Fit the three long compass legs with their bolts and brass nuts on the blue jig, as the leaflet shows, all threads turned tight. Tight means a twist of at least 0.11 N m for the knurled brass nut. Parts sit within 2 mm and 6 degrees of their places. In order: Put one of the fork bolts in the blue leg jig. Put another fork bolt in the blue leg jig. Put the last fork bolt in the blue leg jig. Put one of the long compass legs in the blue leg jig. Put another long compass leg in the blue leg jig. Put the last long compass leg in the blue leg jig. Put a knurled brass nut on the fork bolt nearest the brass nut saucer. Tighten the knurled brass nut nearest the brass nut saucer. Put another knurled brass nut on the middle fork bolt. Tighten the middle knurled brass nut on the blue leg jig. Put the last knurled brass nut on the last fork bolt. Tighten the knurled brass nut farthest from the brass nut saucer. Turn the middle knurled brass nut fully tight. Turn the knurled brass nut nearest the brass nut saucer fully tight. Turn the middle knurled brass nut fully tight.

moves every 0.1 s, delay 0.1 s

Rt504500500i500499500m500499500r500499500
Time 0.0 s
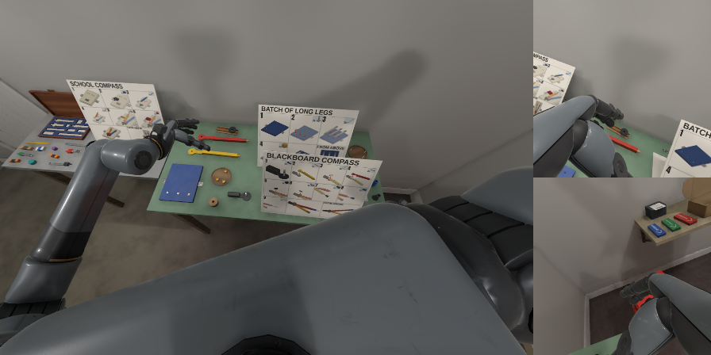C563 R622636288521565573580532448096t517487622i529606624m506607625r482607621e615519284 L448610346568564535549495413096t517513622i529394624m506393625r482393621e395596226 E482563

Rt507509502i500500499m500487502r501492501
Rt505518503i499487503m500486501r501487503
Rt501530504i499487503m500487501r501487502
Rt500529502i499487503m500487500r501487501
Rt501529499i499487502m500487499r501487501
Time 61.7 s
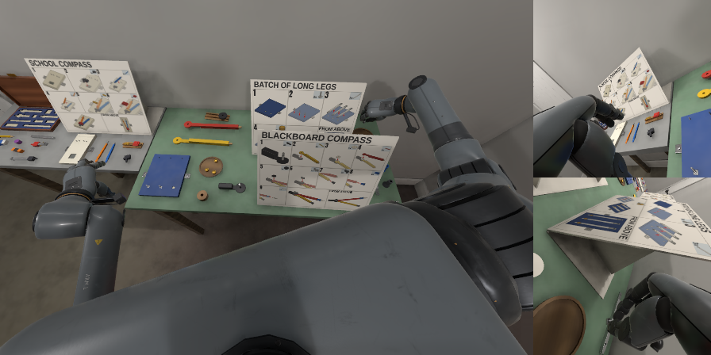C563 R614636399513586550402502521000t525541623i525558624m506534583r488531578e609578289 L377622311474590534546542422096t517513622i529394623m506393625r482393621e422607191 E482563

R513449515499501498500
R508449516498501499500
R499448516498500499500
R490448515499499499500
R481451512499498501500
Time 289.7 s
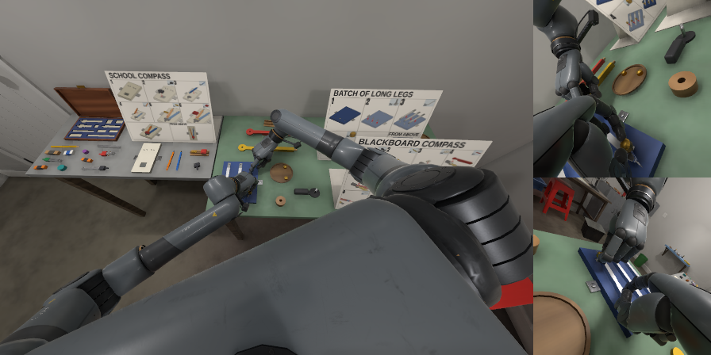C561 R496667358487599492415485449000t535577594i529610620m506540565r487537560e571596310 L485665325500600500448500414001t516467607i525443609m506455563r486457557e412605238 E476561

Ri500496502 Lt500501500i500499500
Ri500496502 L501501499500500500500
Ri500496502 Lt500502500i500498500
Ri500496501 L501501500t500503500i500497500
Ri500497501 Lt500504500i500496500
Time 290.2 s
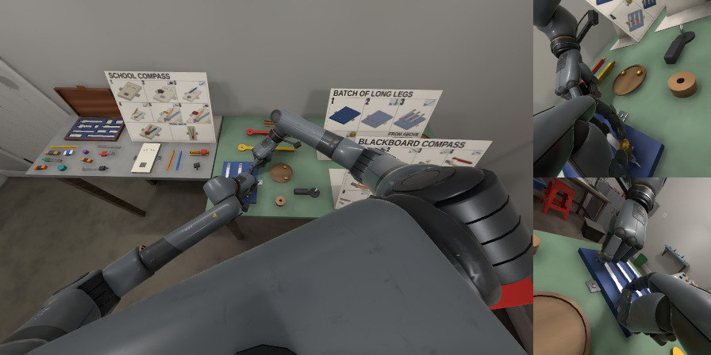C561 R496667358487599492415485449000t535577594i530610621m506540565r487537560e571596310 L485665324500600500448500414004t515469607i525441609m506455563r486457557e412605237 E476561

Ri500496501 Lt500505500i500496500
Ri500496501 Lt501502500m500500501r500500501
Ri500496501 Lt501500500i500498500m500501505r500501505
Ri500496501 Lt501499500m500502507r500503506
Ri500496502 L500500500500508500500t501499500m500501508r500502507
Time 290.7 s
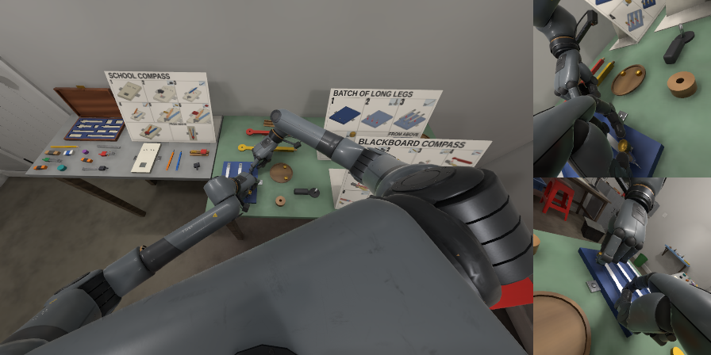C561 R496667358487599492415485449000t535577594i530610620m506540565r487537560e571596310 L485665324500600500448500414009t516472607i525436609m506456566r487458560e412605238 E476561

Ri500496502 L501499501500520500500m500500506r500501505
Ri500496502 L502498502500531500500
Ri500496502 L502499501499539500500m500500502r500500502
Ri500496501 L501500501499543499500
Ri500496501 L501500501499544499500m500500501
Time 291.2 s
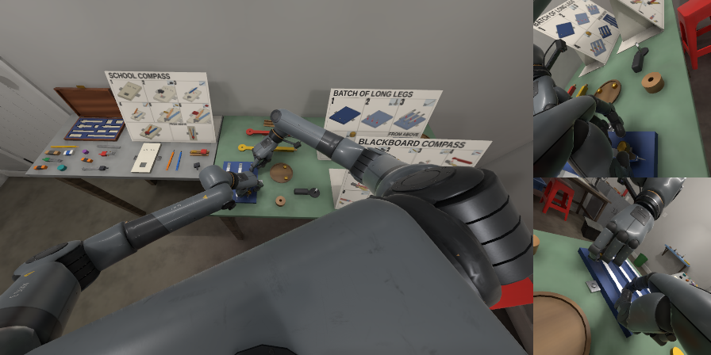C561 R496667358487599492415485449000t535577594i530610621m506540565r487537560e571596310 L486665324499600500413499450009t517472607i526436609m506456574r487460566e405593250 E476561

Ri501497501 L502499501499545500500e514472541
Ri500496501 L503498500499548500500
Ri500496501 L504498499499552499500
Ri500496502 L503498499499554499500
Ri500496502 L503499498498554499500
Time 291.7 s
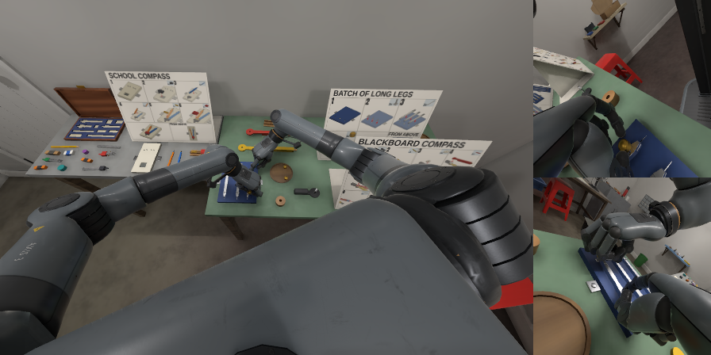C561 R496667358487599492415485449000t535577594i530610620m506540565r487537560e571596310 L487665324500600501411499545009t517472607i526436609m506456575r487460567e417581274 E476561

Ri500496502 L503499498498554500500
Ri500496501 L502500497499554501500e553491522
Ri500496501 L500500497500554501500
Ri500496501 L499499498500554501500
Ri500496502 L499499498499554501500
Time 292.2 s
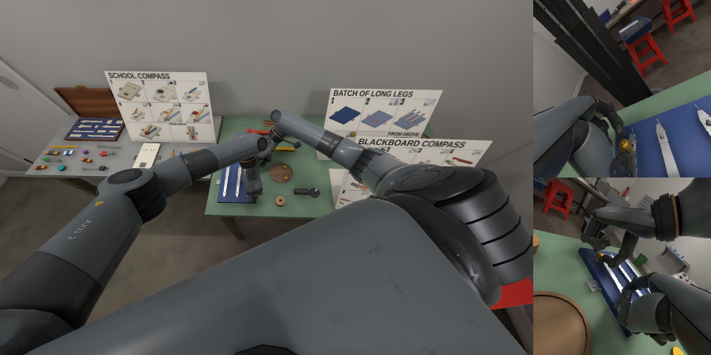C561 R496667358487599492415485449000t535577594i530610620m506540565r487537560e571596310 L487665323501600501480499598009t517472607i526436609m506456575r487460567e438578283 E476561

Ri500496502 L499500498499553501500e529493504
Ri500496502 L499501498500546501500
Ri500496501 L499501499500536501500e506502498
Ri500496501 L499501499500521501500
Ri500496501
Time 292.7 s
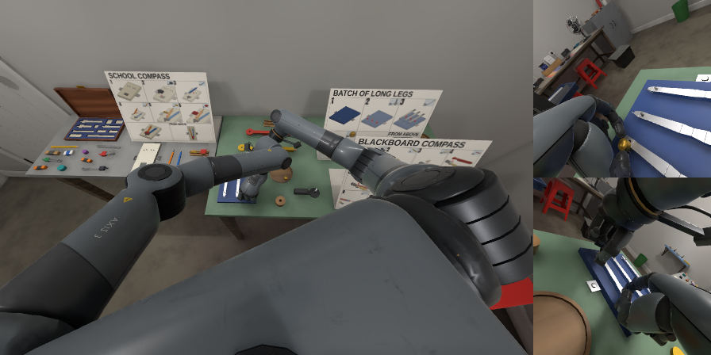C561 R496667358487599492415485449000t535577594i530610621m506540565r487537560e571596310 L486666322500600500557500582009t517472607i526436609m506456575r487460567e450576285 E476561

Ri500496501 L500500501500501500500
Ri500496501
Ri500496501
Ri500496502 Lt500499500i500501500
Ri500495502 Lt500496500i499505500
Ri500495502
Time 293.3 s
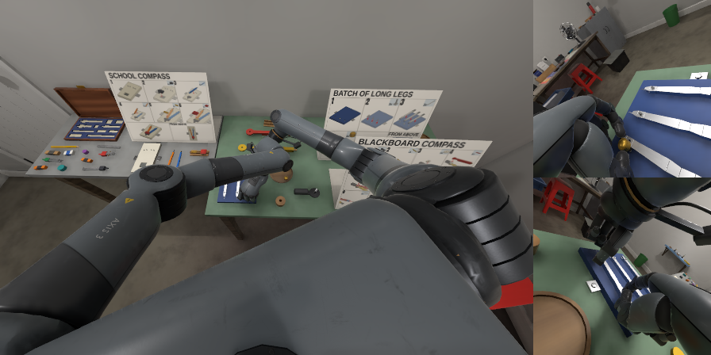C561 R496667358487599492415485449000t535577594i530610620m506540565r487537560e571596310 L486666322500600500559500581008t517471607i525437609m506456575r487460567e450577284 E476561

Ri500496502 Lt500497500i499505500
Ri500496502 Lt500501500i500501500
Ri500496502 Lt501501499i500502499
Ri500496501 Lt501498498i500504497m500500497r500500498
Ri501497501 Lt501495498i500506497r500500497
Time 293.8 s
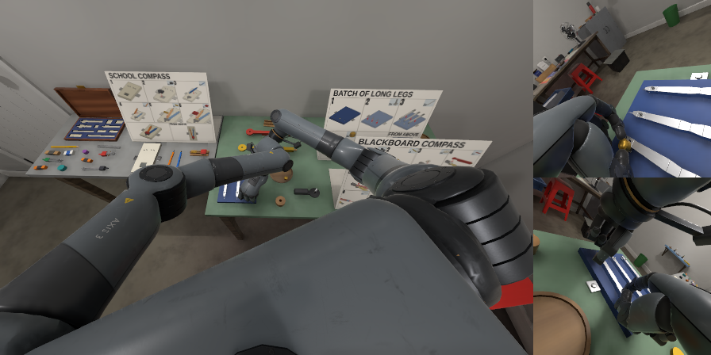C561 R496667358487599492415485449000t535577594i529610621m506540565r487537560e571596310 L486666322500600500559500581004t517469607i525441608m506456574r487460566e450577284 E476561

Ri501497501 Lm500500497
Ri501496501 L500500500500494500500t501494499i500506498m500500497r500500497
Ri500496501 L501500500500486500500m500500497r500500497
Ri500496501 L501501501500478500500t501494498i499507497m500500497r500500497
Ri500496501 L501501501500471500500m500500497r500500497
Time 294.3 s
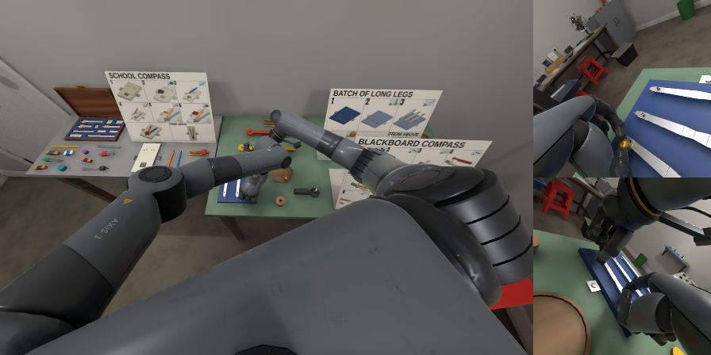C561 R496667358487599492415485449000t535577594i530610620m506540565r487537560e571596310 L487666322500600500543500590001t517467607i525442609m506456569r487460561e450578284 E476561

Ri501496502 L501501502500468500500m500500497
Ri500496502 L501501502500467500500t502494498m500500497r500499497
Ri500496502 L501501502500467500500
Ri500496501 L501501502500467500500m500499498e479503497
Ri501496501 L500501502500467499500m500499498r500499499
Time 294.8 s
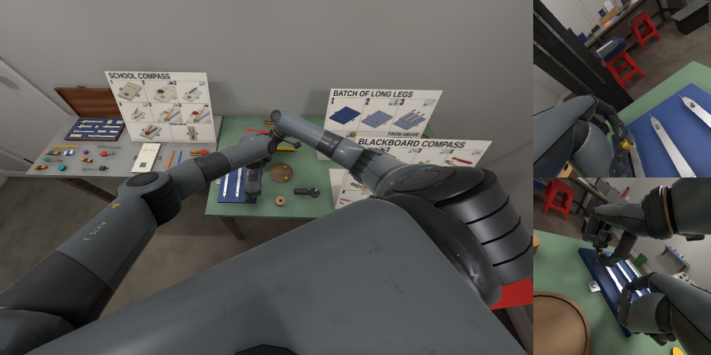C561 R496667358487599492415485449000t535577594i530610621m506540565r487537560e571596310 L487665323499600500489500599001t516467607i525442609m506456565r487459558e445580283 E476561

Ri501496501 L500501502500467499500
Ri501496501 L500501502500467500500
Ri501496502 L499501501500468500500
Ri501496502 L499501501500468499500e468505486
Ri501496502 L499501502500467499500
